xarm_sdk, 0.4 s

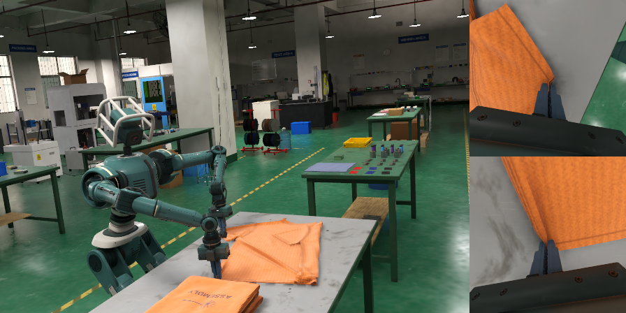R 587 -223 814, 6 1 -100, 97 22 6, 3. L 360 237 815, 6 0 -100, -100 4 -6, 3. Base. Camera 1394 -1519 1512, -46 87 -16, 89 45 -9
right.set_servo_cartesian([587.0, -222.7, 814.2, 176.6, 0.1, 102.9])
right.set_gripper_position(25)
left.set_servo_cartesian([359.8, 236.7, 814.8, -176.4, 0.4, -92.5])
left.set_gripper_position(20)
base.move(0.0, 0.0, 0.0)

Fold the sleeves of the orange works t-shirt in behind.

right.set_servo_cartesian([562.8, -218.3, 827.4, 180.4, 0.2, 101.1])
right.set_gripper_position(10)
left.set_servo_cartesian([352.0, 246.9, 828.6, -180.3, 0.4, -94.3])
left.set_gripper_position(13)
base.move(-0.1, 0.0, 0.0)
